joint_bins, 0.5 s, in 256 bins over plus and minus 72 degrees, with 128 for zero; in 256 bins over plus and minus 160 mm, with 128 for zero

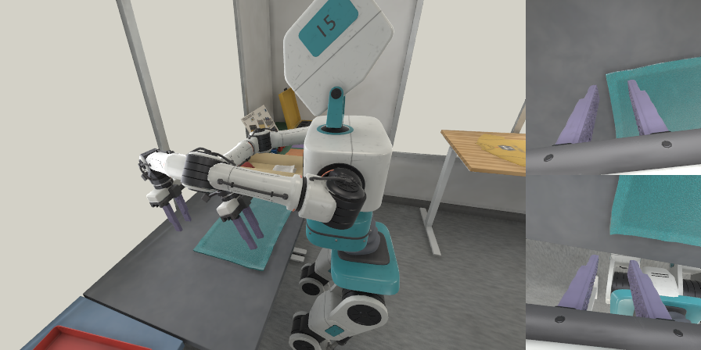R joints 85 -9 -86 77 -70 89 91, 286 149 125, -43 10 -90, -11 -99 -6, 44. L joints 104 8 -123 46 128 -86 24, 575 123 125, -16 -3 -99, -9 -100 5, 43. Torso joints 324. Base. Camera 72 692 676, 27 -84 -47, -96 -28 -6

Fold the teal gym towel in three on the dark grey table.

115 117 116 112 117 127 124 56 115 131 127 136 124 138 130 56 129 128 128 128
